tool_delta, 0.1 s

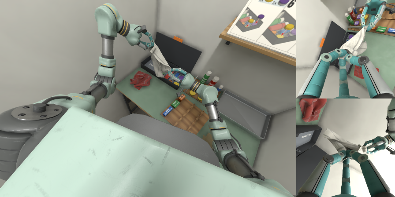R 140 476 455, -76 3 65, -8 -99 -6, 0, tips 0 -5 148, 6 3 148, -9 7 148. L 11 350 538, 73 64 22, 11 20 -97, 0, tips 0 1 144, 11 2 146, -1 -10 143. Base. Head 22 60. Camera 1526, 0 87 50, 100 0 0

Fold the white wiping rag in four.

R499509498507505501545t500531477i465480467m537477467 L485494505497502502531t500479484i466512473m521522477
